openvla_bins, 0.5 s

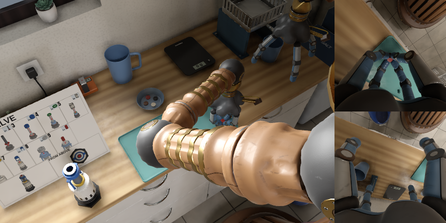R 439 -209 1149, 5 58 81, -99 12 -3, 195, tips 0 -110 179, 109 0 179, 0 109 179, -109 0 179. L 221 35 1207, 5 58 81, 56 66 -50, 12, tips 0 15 179, 16 0 179, 0 -17 178, -15 0 179. Camera 1050, -5 -58 -81

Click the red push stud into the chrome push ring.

128 128 128 128 128 128 255 128 128 128 128 128 128 128 128 128 128 128 128 99 120 90 128 128 128 0 128 128 128 128 128 128 128 128 128 128 128 128
